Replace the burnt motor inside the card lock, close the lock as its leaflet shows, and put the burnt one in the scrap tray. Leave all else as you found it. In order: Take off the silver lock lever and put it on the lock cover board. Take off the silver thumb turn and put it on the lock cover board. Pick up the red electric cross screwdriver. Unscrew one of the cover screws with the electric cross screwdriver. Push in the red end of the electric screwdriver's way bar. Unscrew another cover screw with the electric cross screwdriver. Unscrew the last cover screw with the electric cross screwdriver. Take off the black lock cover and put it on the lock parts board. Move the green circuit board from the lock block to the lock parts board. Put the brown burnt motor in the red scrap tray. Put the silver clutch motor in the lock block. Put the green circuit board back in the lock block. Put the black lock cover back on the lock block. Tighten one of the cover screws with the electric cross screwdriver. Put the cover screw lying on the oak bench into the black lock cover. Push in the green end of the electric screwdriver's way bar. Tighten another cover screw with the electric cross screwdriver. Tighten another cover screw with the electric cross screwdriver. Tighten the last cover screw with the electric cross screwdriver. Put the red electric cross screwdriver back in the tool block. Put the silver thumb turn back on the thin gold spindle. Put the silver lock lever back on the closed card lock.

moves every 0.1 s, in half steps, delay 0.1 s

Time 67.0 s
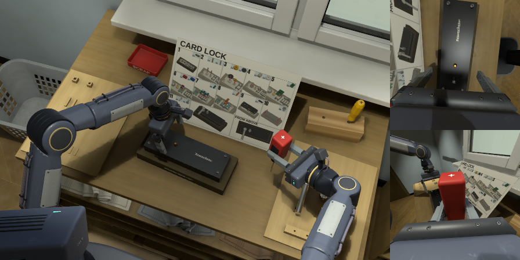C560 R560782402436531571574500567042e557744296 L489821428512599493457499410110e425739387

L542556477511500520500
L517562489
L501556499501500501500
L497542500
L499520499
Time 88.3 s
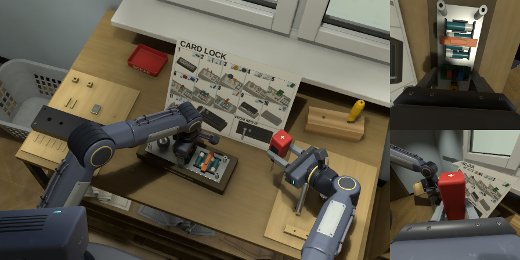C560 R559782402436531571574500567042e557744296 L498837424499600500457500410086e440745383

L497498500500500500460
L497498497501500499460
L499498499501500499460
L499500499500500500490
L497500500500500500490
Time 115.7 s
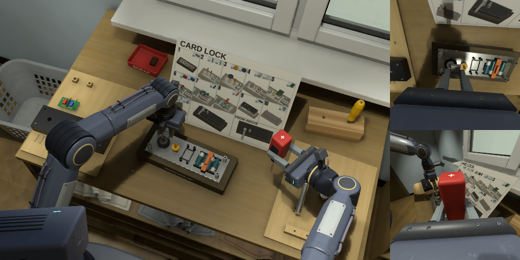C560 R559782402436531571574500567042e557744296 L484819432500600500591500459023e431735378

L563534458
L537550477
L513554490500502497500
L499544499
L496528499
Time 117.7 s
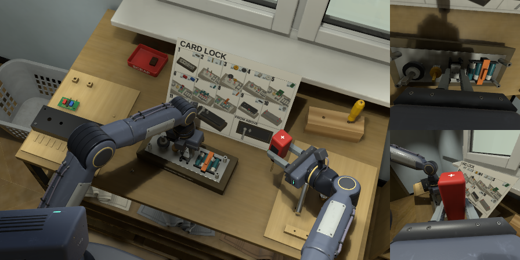C560 R559782402436531571574500567042e557744296 L498837423507599490590490458023e440744382

L496498504
L497500503506500503500
L497502503513500507500
L499502501516500510500
L497502500516500510500
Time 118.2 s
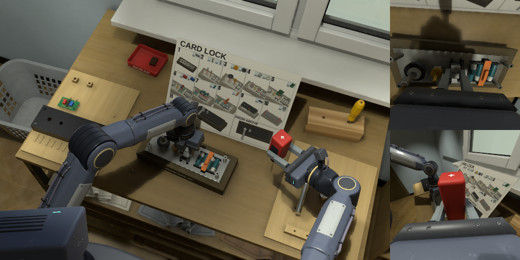C560 R559782402436531571574500567042e557744296 L497837424504600493591493458023e441744381

L497504500511500506500
L499504499
L499504499
hold
hold
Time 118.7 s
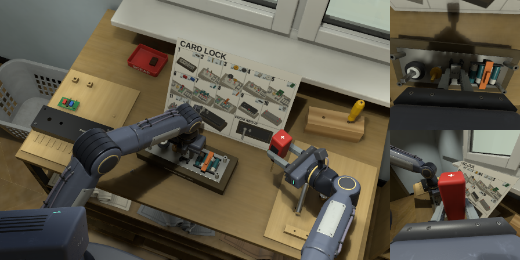C560 R559782402436531571574500567042e557744296 L498838424500600500591500458023e444744378

L499500499500500500515
L499498499500500500509
hold
hold
hold
hold
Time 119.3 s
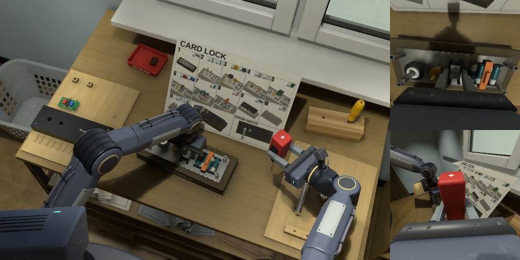C560 R559782402436531571574500567042e557744296 L498838424500600500591501458032e444744378

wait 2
L497488497
L497472497
L499446499
L494426503501500499540
L472422514501500499540
L441434529500500500540
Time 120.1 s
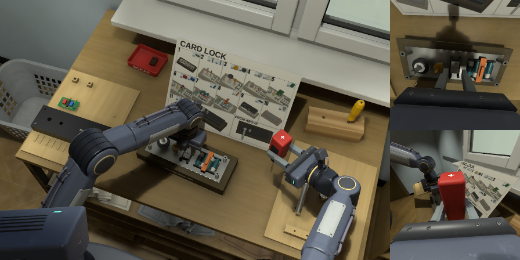C560 R559782402436531571574500567042e557744296 L497827424500600501591500458032e439739376

L414464542499500501540
L403486548500500500540
L400498550500500500535
L396498552
L397502550
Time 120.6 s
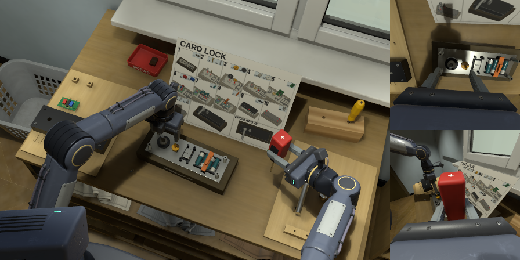C560 R559782402436531571574500567042e557744296 L478820434500600501591500458077e428734378

L397504550500498500500
L399506552
L400508550500498500500
L399512552500498500500
L400512550500496500500
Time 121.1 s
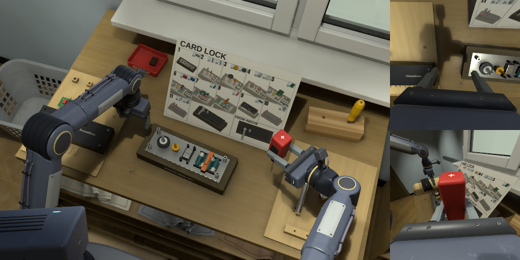C560 R559782402436531571574500567042e557744296 L452822447500600500591500459083e415733384

L400514550
L397518550500496500500
L399520549500496500500
L399520549500496500500
L401518549500496500500
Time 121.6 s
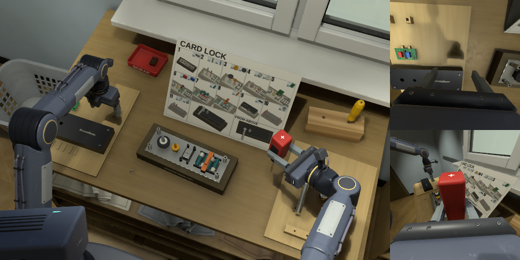C560 R559782402436531571574500567042e557744296 L426826460500600500592500461083e405737390

L400518550501496501500
L400518550501496501500
L403520548500496500500
L408518545500496500500
L423516539500496500500
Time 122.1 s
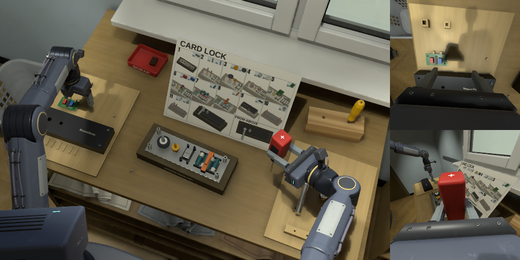C560 R559782402436531571574500567042e557744296 L401831472500600500593500464083e396745399

L448508527
L469504514
L487500504
hold
hold
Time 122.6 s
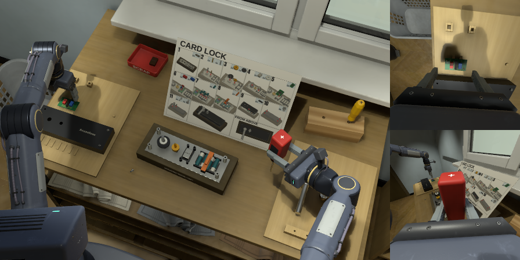C560 R559782402436531571574500567042e557744296 L389833479500600499594500466083e391753404

L500524497
L501548499503498500500
L503558497
L503550497
L500540497
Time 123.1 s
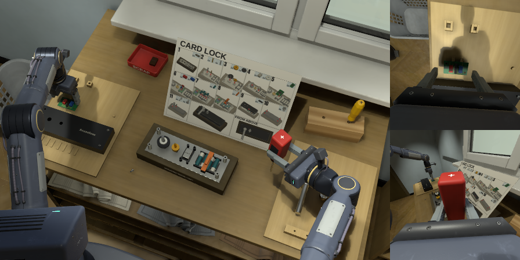C560 R559782402436531571574500567042e557744296 L389841479500600500594500467083e391755405

L499530499e509516511
L499518499
L499506499500500500500
hold
L499498499500500500460
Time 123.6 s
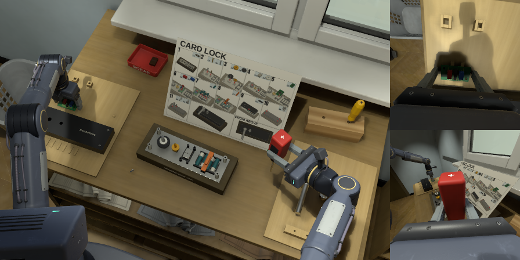C560 R559782402436531571574500567042e557744296 L389848479500600500594500467083e392757407

L501498499500500500460
L501498499500500500460
L499498499
L499498499500500500460
L499498499500500500490
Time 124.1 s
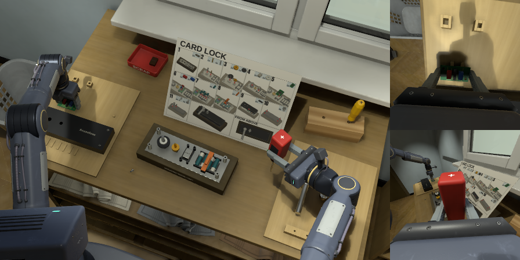C560 R559782402436531571574500567042e557744296 L389848479500600500594500467069e392757407

L499498499500500500490
L499498499500500500490
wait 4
L500486497
L500472497
L499452499
L499444499
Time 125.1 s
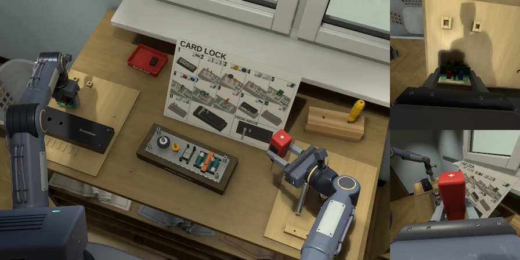C560 R559782402436531571574500567042e557744296 L389844479500600500594500467069e392756406

L499450499
L499464499
L497482497
hold
hold
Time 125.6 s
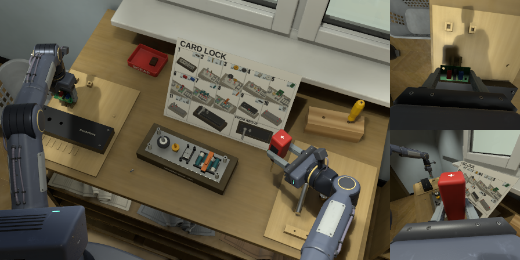C560 R559782402436531571574500567042e557744296 L389835479500600500594500467069e392752404

hold
L508496494
L521490487
L544480476
L563474464
L582468457
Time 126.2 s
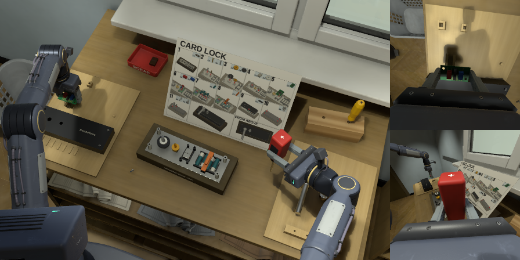C560 R559782402436531571574500567042e557744296 L395833475500600500594500467069e394749402

L591464452
L593464451500502500500
L596466448499508499500
L597470447499516499500
L594474450500524500500
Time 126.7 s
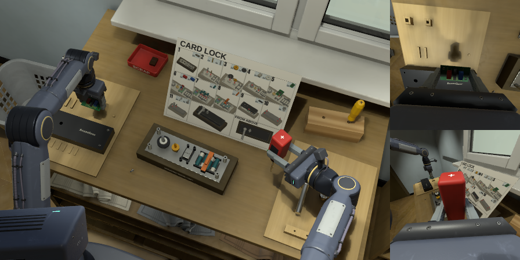C560 R559782402436531571574500567042e557744296 L419825464500600500593500464069e402738393

L591482450500532500500
L584486454499538499500
L575492458499540499500
L566494464500540500500
L559498468500538500500
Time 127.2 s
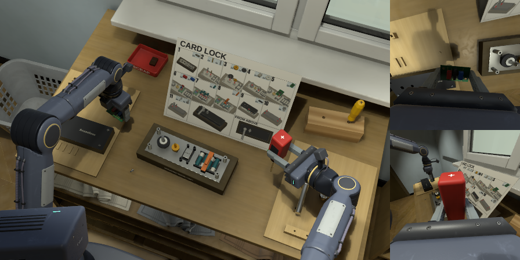C560 R559782402436531571574500567042e557744296 L442821452500600500578500437069e409734387

L556498468500538500500
L556498468499538499500
L555498470501540499500
L555498470501540499500
L556500468500540500500
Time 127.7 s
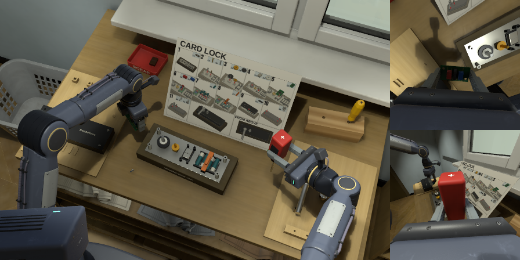C560 R559782402436531571574500567042e557744296 L457821445500600501552501414069e413734385

L555498470500538500500
L555498470500538500500
L555498470499538499500
L555498470499540499500
L553500471500540500500
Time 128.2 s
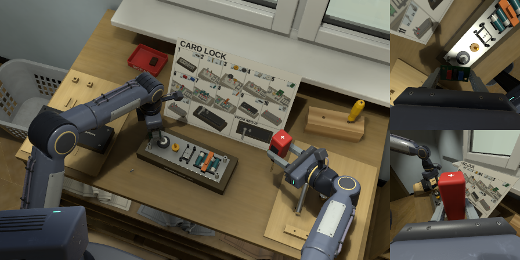C560 R559782402436531571574500567042e557744296 L472821437500600500519500402069e419735385

L555500470501538499500
L555498470501538499500
L553498468500540500500
L555498470500538500500
L553500468500538500500
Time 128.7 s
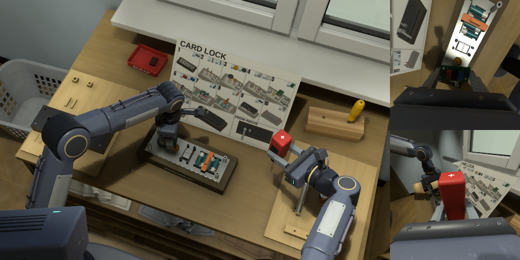C560 R559782402436531571574500567042e557744296 L487821430500600500484500401069e426738385

L553506471501538499500
L549518473501534499500
L531540483500522500500
L514554491499512499500
L501546496
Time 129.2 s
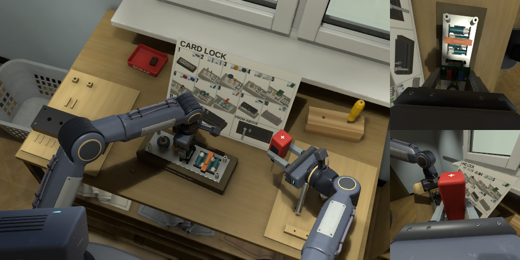C560 R560782402436531571574500567042e557744296 L498827424500600500458500409069e434743385

L497530497
hold
L497502500
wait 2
L496504499501498501500
L493510499e510502496
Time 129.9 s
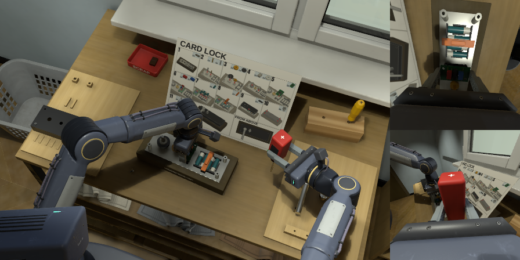C560 R559782402436531571574500567042e557744296 L499832424501600500457500410069e435745387

L494512497
L496508499
L496506499
L497504500
hold
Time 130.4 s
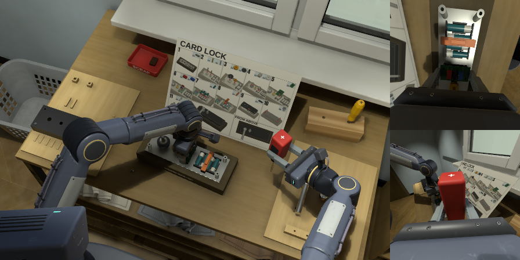C560 R559782402436531571574500567042e557744296 L498835424500600500458500409069e436745386

hold
hold
L497506497
L497512497
hold
L497502500
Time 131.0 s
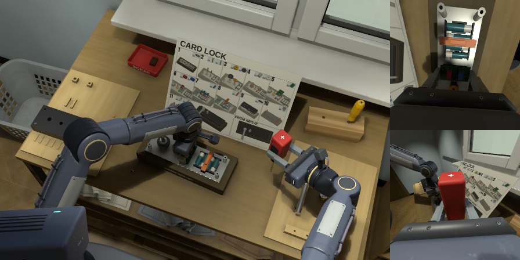C560 R559782402436531571574500567042e557744296 L498837424500600500458500409069e436746387

hold
hold
L497500500501500501517
hold
hold
L497498500
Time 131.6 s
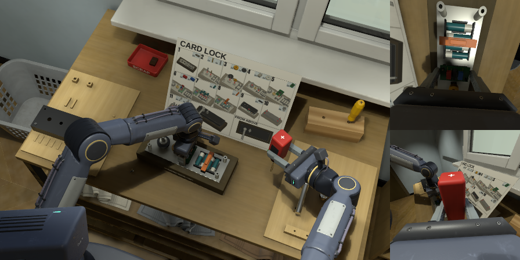C560 R559782402436531571574500567042e557744296 L498837424499600500458500409081e437746387

hold
hold
L499498499
hold
L499498499
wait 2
L499488499
L497474500
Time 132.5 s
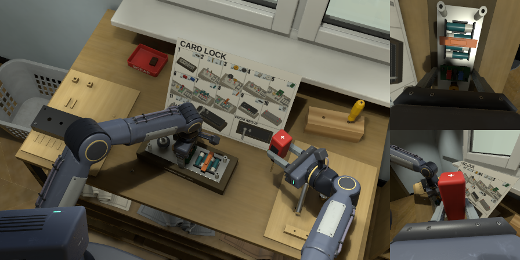C560 R559782402436531571574500567042e557744296 L498837424499600501458500409086e437746387

L496448499
L489430500499500499524
L459434507
L422454519500500500500
L398478526
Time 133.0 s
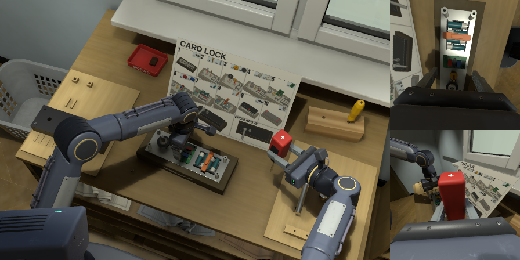C560 R560782402436531571574500567042e557744296 L493824425500600500458500409086e432741385

L391492528
L390500529
L391500528
L389500528500498500500
L390502526
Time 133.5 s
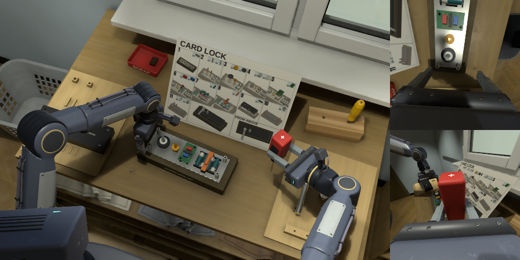C560 R559782402436531571574500567042e557744296 L466822432500600501457500409110e413733384

L390504526500496500500
L389506528
L391508528499496501500
L391510528499494501500
L391510528500494500500
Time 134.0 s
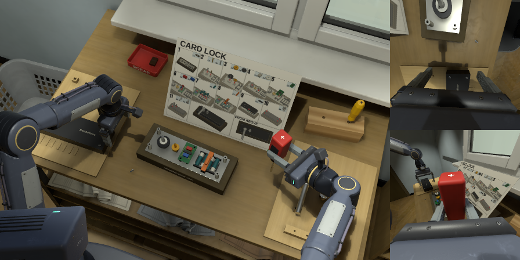C560 R559782402436531571574500567042e557744296 L438824439500600500460500408110e397730383

L393510526500494500500
L400508525500494500500
L418508521500494500500
L444504515
L468502507
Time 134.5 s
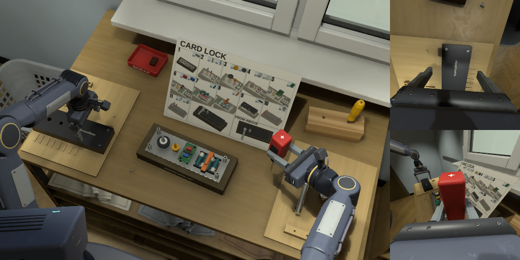C560 R559782402436531571574500567042e557744296 L414827445500600500465500406110e387730382

L484500502
hold
hold
hold
L475514509
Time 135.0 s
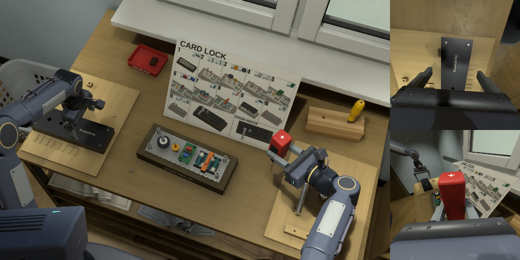C560 R559782402436531571574500567042e557744296 L411827446500600500465500406110e385730382

L448530519
L431548525
L435558523501498499500
L459562513
L482560504
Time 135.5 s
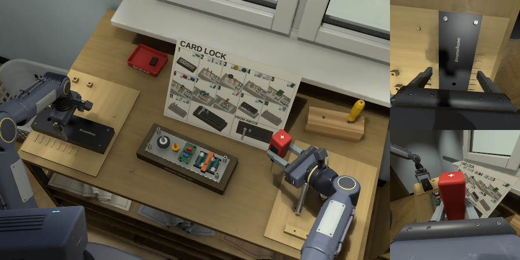C560 R559782402436531571574500567042e557744296 L398837451500600500466500406110e382735386

L497548500
L499534499
L499518499
hold
hold
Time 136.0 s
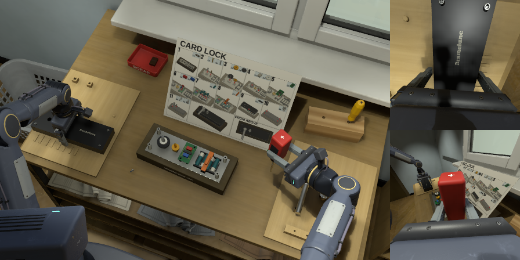C560 R559782402436531571574500567042e557744296 L397847451500600500466500406110e382739391

L499498499500500500460
L499500499500500500460
L499500499500500500460
L499500499500500500460
L499498499500500500460
L500498500500500500490
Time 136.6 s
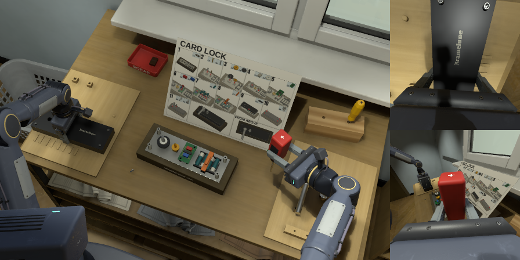C560 R559782402436531571574500567042e557744296 L397847451500600500466500406092e382739392

L500498500500500500490
L500498500501500501490
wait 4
L499482499
L500466497
L500442497
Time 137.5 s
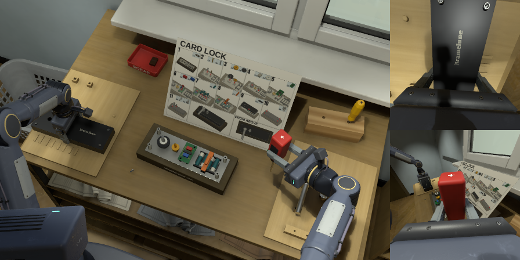C560 R559782402436531571574500567042e557744296 L397846451499600500466500406092e382739391

L499428499
L499434499
L499456499
L499478499
hold
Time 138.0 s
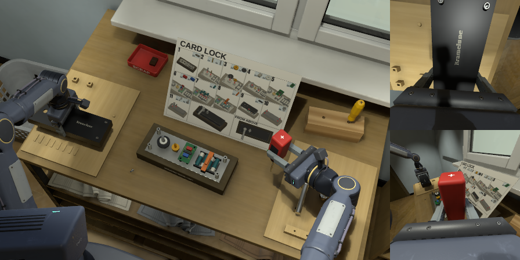C560 R559782402436531571574500567042e557744296 L398833451499600501466500406092e381734385

hold
hold
L507492496
L518484493
L541468487
L561456481
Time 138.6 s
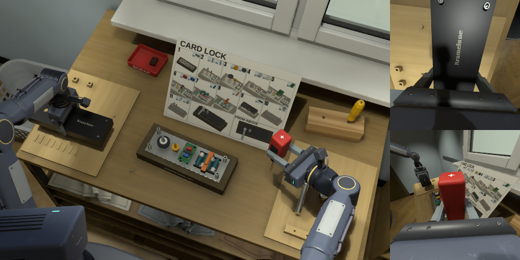C560 R559782402436531571574500567042e557744296 L399831451499600500466500406092e382733384

L582452474
L593456471499502499500
L600468469e540490494
L604478471500504497500e545494500
L609488466
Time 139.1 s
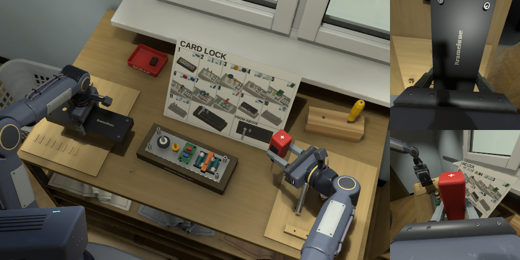C560 R559782402436531571574500567042e557744296 L420821445499600500466500406092e388729381

L607494468500504500500
L604498468500504500500
L609498469
L606496469501504499500
L607496468
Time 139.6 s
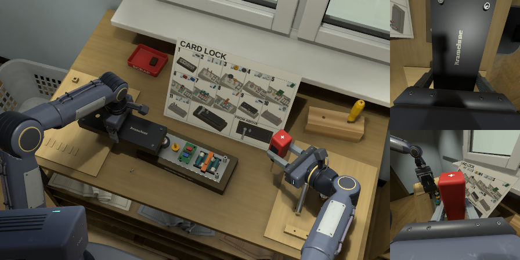C560 R559782402436531571574500567042e557744296 L448820438499600500463500407092e401730383

L604496468500504500500
L606496469499504499500
L603496469499504499500
L603498469500504497500
L603496467501504499500
